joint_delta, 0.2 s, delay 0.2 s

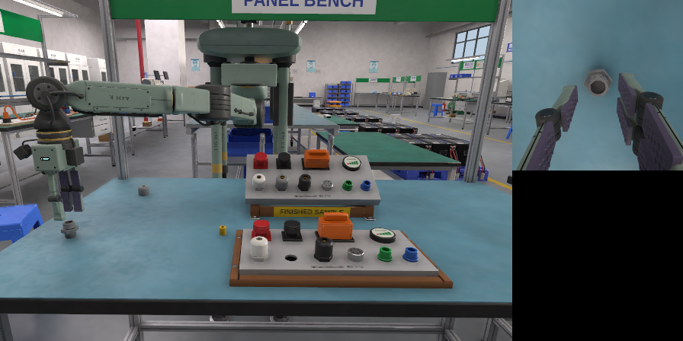R joints 9 99 92 54 82 94 27, 763 -397 71, 0 0 -100, -100 1 0, 40. Torso joints 598. Base. Camera 1429 16 336, -97 1 -26, 1 100 1

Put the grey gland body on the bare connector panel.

R495481510512510479494500 B500500500
